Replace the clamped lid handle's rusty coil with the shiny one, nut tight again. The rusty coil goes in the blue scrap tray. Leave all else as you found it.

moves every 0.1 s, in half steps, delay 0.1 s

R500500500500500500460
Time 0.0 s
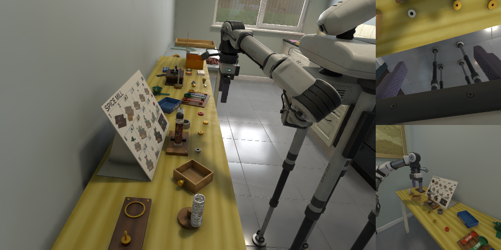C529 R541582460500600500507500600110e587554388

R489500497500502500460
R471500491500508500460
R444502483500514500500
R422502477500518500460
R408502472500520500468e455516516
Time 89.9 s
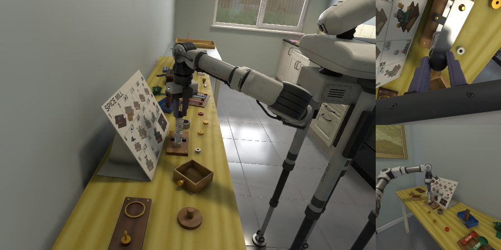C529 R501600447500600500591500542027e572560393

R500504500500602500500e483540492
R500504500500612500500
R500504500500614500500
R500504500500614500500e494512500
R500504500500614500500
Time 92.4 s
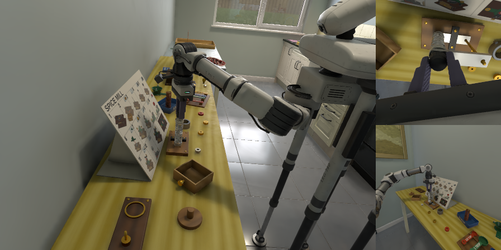C529 R501601447499600500489500599027e568567392

R500500500500594500500
R500500500500574500500
R500500500500544500500
hold
hold
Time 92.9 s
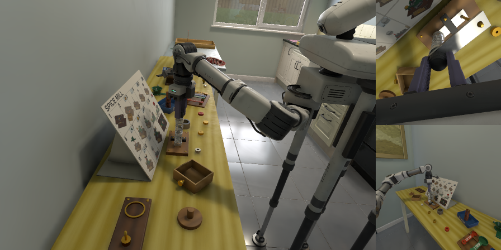C529 R501601447500600500552500585027e566572392

hold
R502500500500500500513
hold
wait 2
R500500500
hold
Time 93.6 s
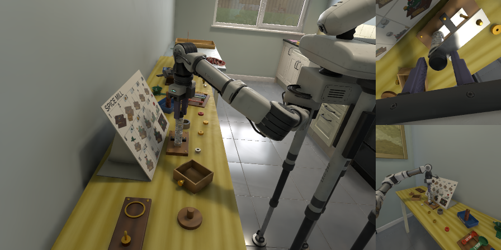C529 R501601447499600500552500585040e567572391

R498500500500484500500
R500498500500458500500
R500498500500428500500
R500498500500406500500
R500498500500394500500e516462504
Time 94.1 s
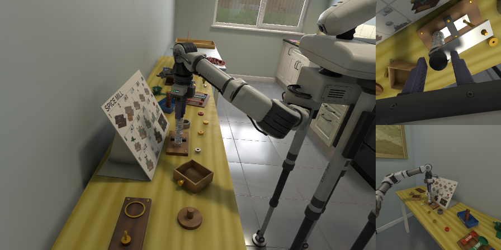C529 R501600447500600500507500600040e568568392

R500498498500390500500
R500498498500388500500
R500500500500388500500
R500500500500390500500
R500500500500390500500e505488503
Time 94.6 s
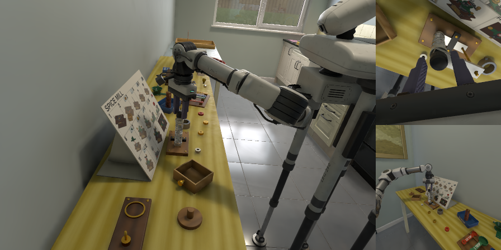C529 R501600447500600500425500566040e572559394

R500500500500388500500e500502500
R500500500500388500500e498506499
R500498500500390500500
R500498500500390500500e500498500
R500500500500388500500e502498500
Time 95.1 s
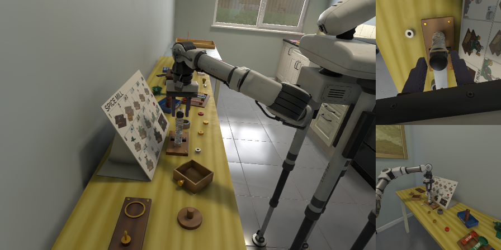C529 R501600447500600500405500470040e572558394

R500502500500388500500e498506499
R500500500498390500500e502498500
R500500500500390500500e498504499
R500500500500390500500e502498500
R500500500500388500500e500504498
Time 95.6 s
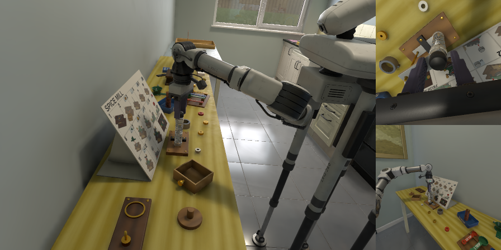C529 R501600447501600500486500401040e572558394

R500498500498388500500e502498501
R500500500498390500500e500502500
R500500500500390500500e502498500
R500500500500390500500e500504498
R500500500500388500500e502498500
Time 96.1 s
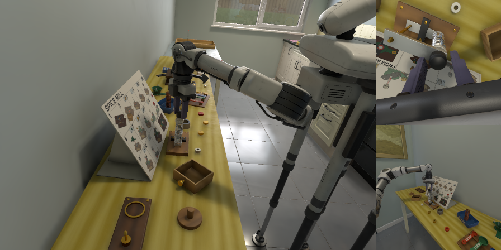C529 R501600447500600500571500429040e572558394

R498500500500388500500e498504499
R500500500500390500500
R500502500500390500500e502498500
R500502500498398500500e500502500
R498504500500414500500
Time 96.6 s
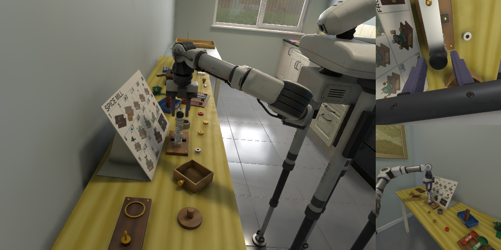C529 R501600447500600500595500532040e572558394

R500502500500442500500
R502500500500472500500
R500500500
hold
R500498500500502500460
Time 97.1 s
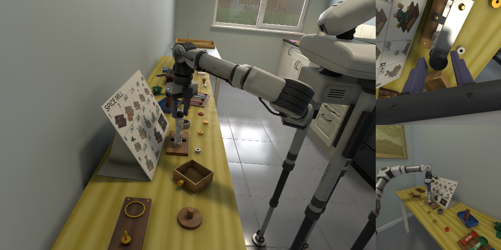C529 R501601447500600500583500556040e574556394

hold
hold
hold
hold
hold
R498500500500516500500
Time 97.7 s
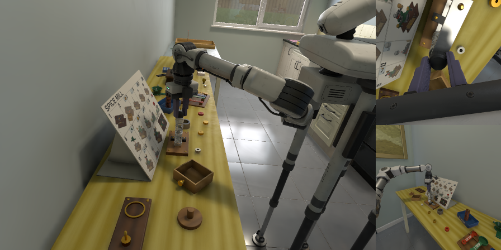C529 R501600447500600500583500555027e574556394

R498500500500542500500
R498500500500572500500
R498502500500596500500
R498502500500608500500e481542490
R498502500500612500500
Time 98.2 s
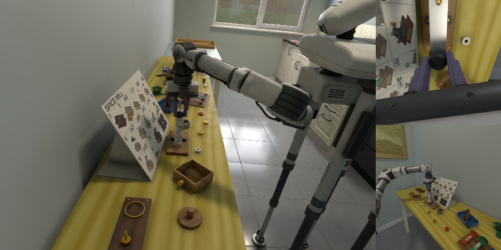C529 R501600447500600500600500501027e570562393

R500502500500614500500
R500502502500614500500e489522499
R500502500500614500500e496506501
R500502500500614500500
R500502500500612500500e500498500
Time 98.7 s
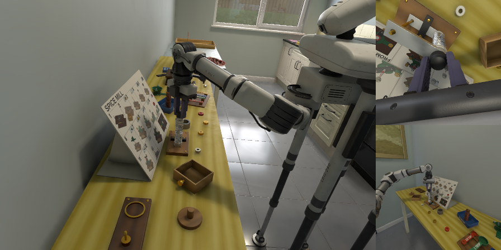C529 R501600447500600500551500414027e568568392

R500502500500612500500
R500502500500612500500e502494501
R500502500500612498500e502496501
R502502500500612500500e500500500
R501502498500614500500e498500500
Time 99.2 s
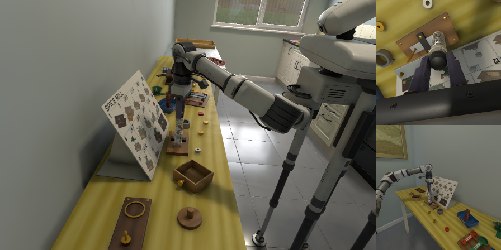C529 R501601447500600500443500418027e568567392

R500502498500614498500e496504501
R500502498500612500500e502498500
R500502498500612500500
R500502498500612498500e502494501
R500502498500612500500e502494501
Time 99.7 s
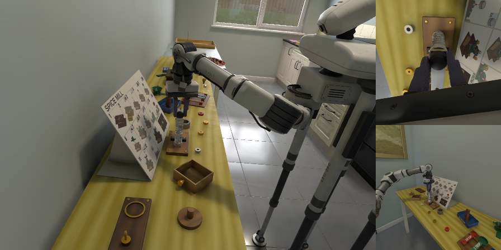C529 R501601447500600500400500498027e568567392

R500502498500612500500
R500502498500612500500e498500500
R498502499500612500500
R498502499500612500500e500494502
R498502499500612500500e502496500
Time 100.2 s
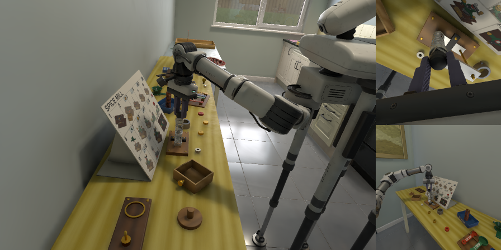C529 R501601447500600500456500590027e568568392

R498502499500612500500
R498502499500612500500e500500500
R498502499500604500500
R498502500500586500500
R498502500500560500500
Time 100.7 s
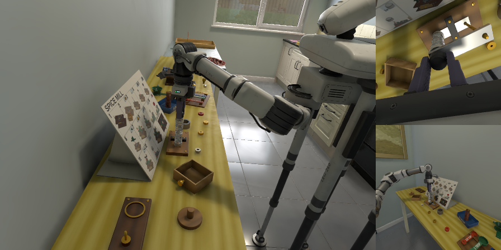C529 R501601447500600500548500588027e567570392

R498502500500528500500
hold
hold
R498502500500500500513
hold
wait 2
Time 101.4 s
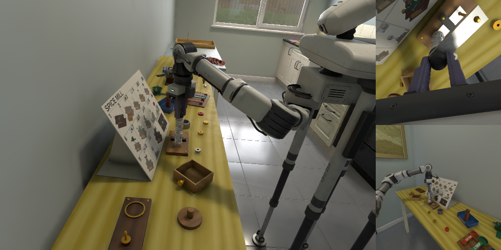C529 R501601447500600500559500581027e567571392

hold
hold
R500498500500494500500
R500498500500470500500
R500498500500442500500e511476501
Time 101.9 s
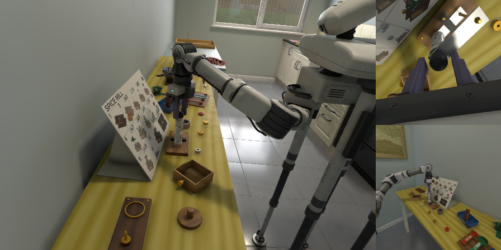C529 R501601447500600500555500583040e567570392

R500498500500416500500
R500496500500396500500
R500498498500388500500
R500500498500388500500
R500500500500388500500
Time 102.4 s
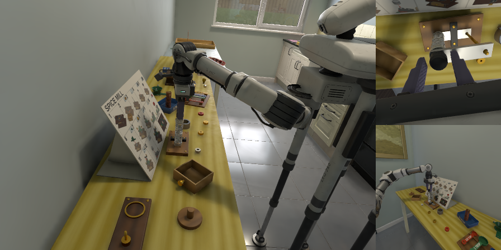C529 R501600447500600500463500593040e571562393

R500500500500388500500e508480506
R500500500500388500500e505486505
R500500500500388500500e498502500
R500498500500388500500e500498500
R500500500500388500500e498506499
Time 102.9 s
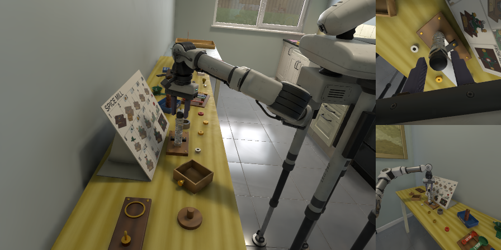C529 R501600447500600500401500515040e572559394

R502500500498386500500e502498500
R500502500500388500500e498504499
R500500500500388500500e502498500
R500500500500388500500e498506499
R500500500500388500500
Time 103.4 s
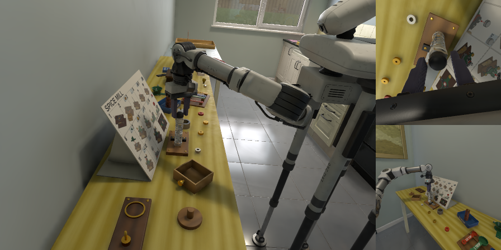C529 R501600447501600500437500422040e572559394

R500500500500388500500e502496501
R500500500498386500500e502496501
R500500500500386500500e498504499
R500500500500388500500e501502498
R500500500500388500500e497510497
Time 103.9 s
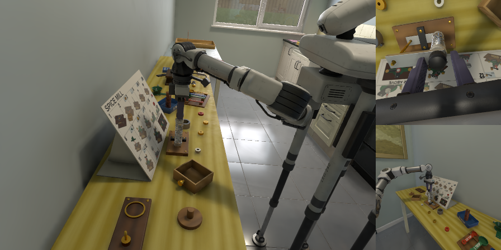C529 R501600447501600500526500403040e572558394

R500500502498388500500e500500500
R500500502500388500500e498504499
R500500500500388500500e504498499
R500500498500388500500e501504498
R500500500500388500500e502496501
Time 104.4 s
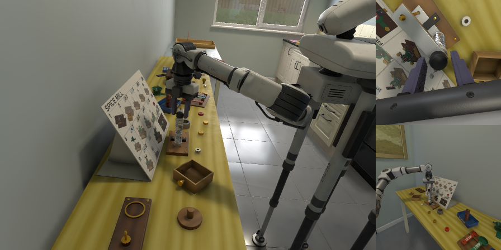C529 R501600447500600500596500473040e572559393

R500502500500390500500
R500502500500404500500
R500502500500424500500
R500502500500458500500
R500500498500486500500
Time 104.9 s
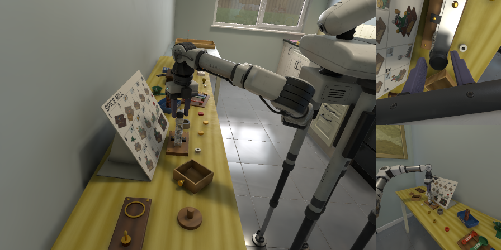C529 R501601447500600500584500554040e575553395

hold
R500500500500500500460
hold
hold
hold
hold
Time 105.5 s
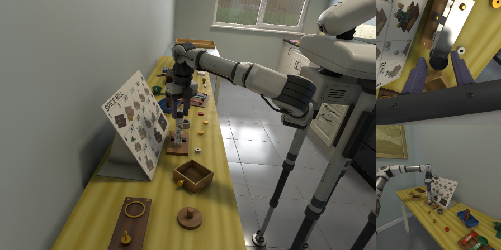C529 R501601447500600500583500556027e575553395

hold
R498500500500504500500
R498500500500528500500
R498500500500558500500
R498500500500586500500e483536490
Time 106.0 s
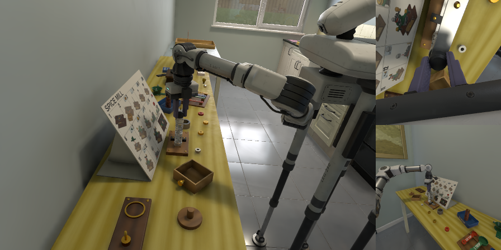C529 R501601447500600501595500530027e574555395

R498500500500604500500
R498500500500612500500
R500500500500612500500
R500500500500612500500
R500500500500614500500
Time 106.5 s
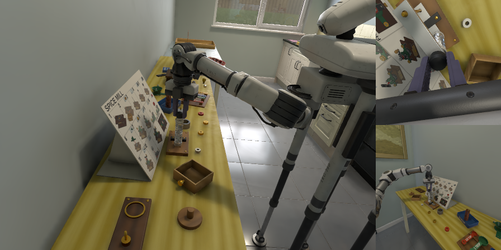C529 R501601447500600500575500434027e569565392

R500500500500614500500e492512500
R500500500500612500500
R500500500500612500500e500500500
R500500500500612500500e500496502
R500500500500612500500e500500500
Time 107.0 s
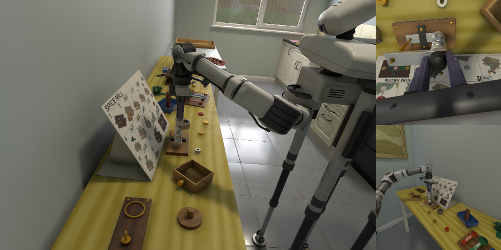C529 R501601447500600500492500400027e568567392

R500500500500612500500e502496500
R500500500500612500500
R500500498500612500500e498502500
R500500498500614500500e502498500
R500500498500612500500e500502500
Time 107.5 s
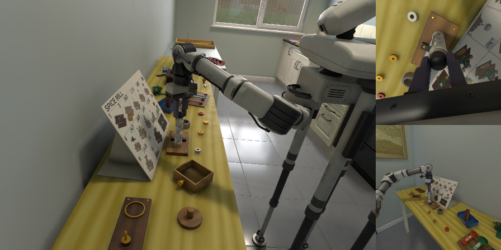C529 R501601447500600500410500457027e568567392

R500500498500612500500e502498500
R500500498500612500500
R500500498500612500500e504494499
R500500498500612500500
R500500498500612500500e504496499
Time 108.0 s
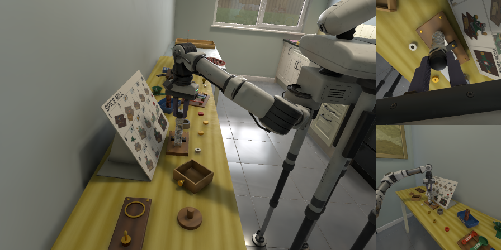C529 R501601447500600500417500556027e568568392

R498500499500614500500e502494501
R498500499500612500500e500500500
R498500499500612500500e500494502
R498500499500612500500
R498500499500610500500
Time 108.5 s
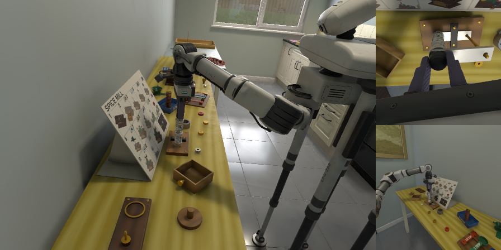C529 R501601447500600500506500600027e568568392

R498500500500596500500
R498500500500574500500
R498500500500542500500
R498500500500516500500
hold
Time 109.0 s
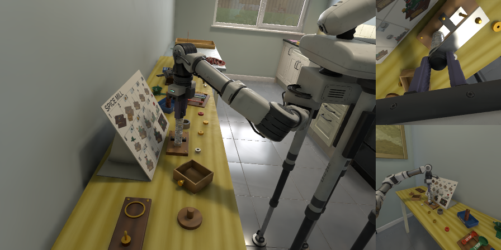C529 R501601447500600500558500582027e566573392

hold
R498500500500498500513
hold
hold
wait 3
R500500500500496500500
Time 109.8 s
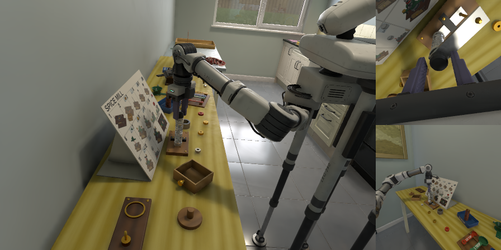C529 R501601447500600500558500582040e566573392

R500498500500472500500
R500498500500442500500
R500498500500414500500e511470503
R500498500500396500500
R500498500500390500500
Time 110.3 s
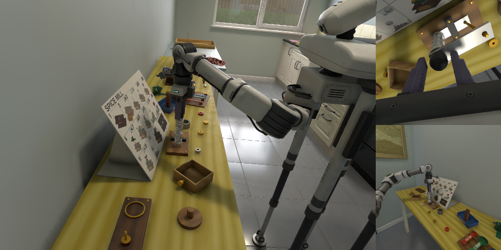C529 R501601447500600500513500599040e568567392

R500498500500388500500
R500500500500388500500
R500500500500388500500e518460508
R500500500500388500500e512476505
R500500498500388500500e504492501
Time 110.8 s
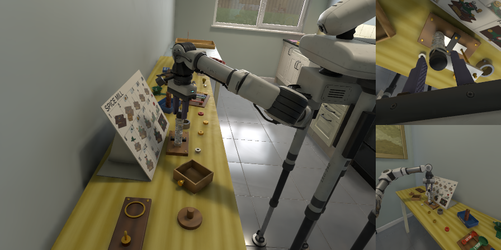C529 R501601447500600500421500562040e572559394

R500500498500388500500e500502498
R500500500500388500500e500498500
R500500502500388500500e500502500
R500500500500388500500e500500500
R500500500500388500500e500504498
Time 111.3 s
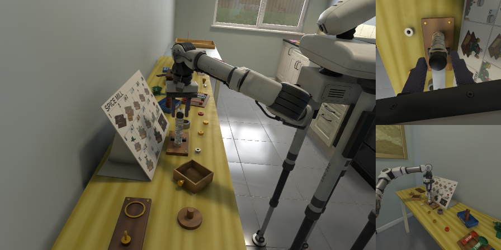C529 R501601447500600500407500464040e572559394

R502500500498388500500e500500500
R500500500498388500500e500502500
R500500500500388500500e502500500
R500500500500388500500e500502498
R500500500500386500500e503500497
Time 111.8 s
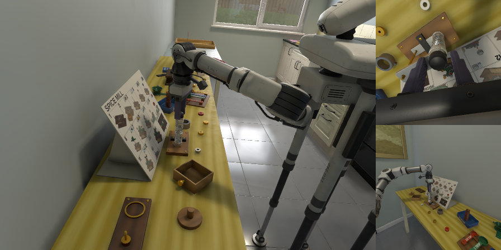C529 R501601447501600500494500400040e572559394

R500500500500388500500e500504498
R500500500500388500500e502500500
R500500500500388500500e505490503
R500500500498388500500e502496501
R500500500498388500500e497508497
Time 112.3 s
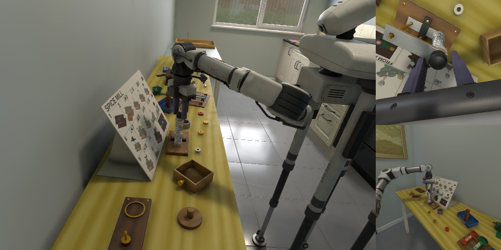C529 R501601447500600500583500444040e572558394

R500500500500388500500e498504499
R500500500500388500500
R500502500500390500500e502496501
R500502500500404500500e500502498
R500504500500426500500
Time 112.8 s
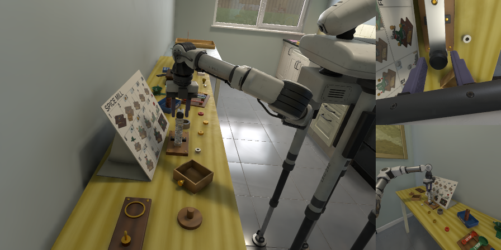C529 R501601447500600500595500532040e572558394

R500500500500458500500
R500500500500484500500
hold
R500500500500500500460
hold
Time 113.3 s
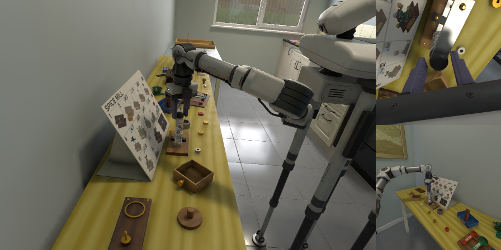C529 R501601447500600500583500556040e573556394

hold
hold
hold
hold
R498500500500506500500
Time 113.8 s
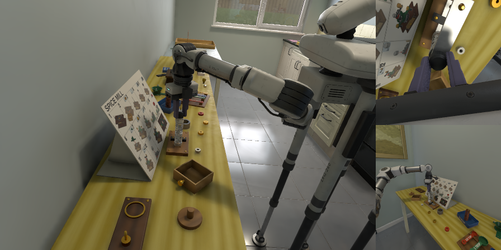C529 R501601447500600500583500556027e573556394

R498500500500530500500
R498500500500558500500
R498500500500584500500
R498500500500604500500e483540492
R498500500500612500500
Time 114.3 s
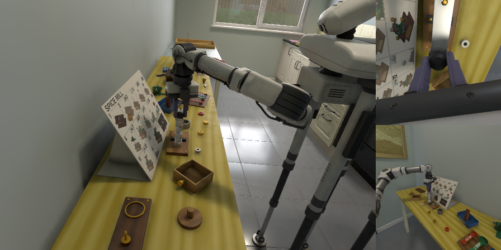C529 R501601447500600500599500511027e571562393

R500500500500614500500
R500500500500614500500
R500500500500614500500e494512500
R500500500500612500500
R500500500500612500500e500498500
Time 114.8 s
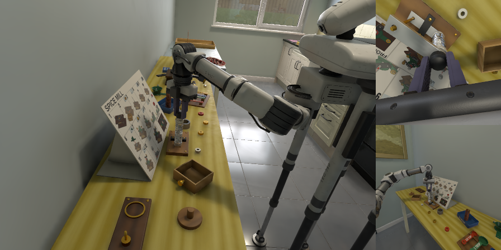C529 R501601447500600500551500414027e568568392

R500500500500612500500e502494500
R500500500500612498500e498500500
R500500500500612498500e500498502
R500500500500612498500
R500500500500612498500e502494501
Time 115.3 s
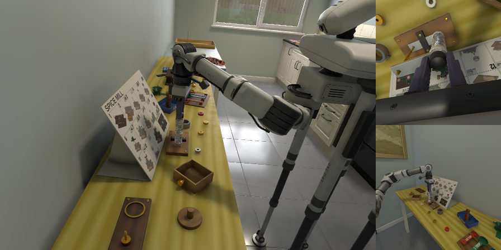C529 R501601447500600500461500408027e568568392

R500500498500614498500
R500500498500614498500e504494499
R500500498500612498500e500494502
R500500498500612500500e500500500
R500500498500612500500e504496499
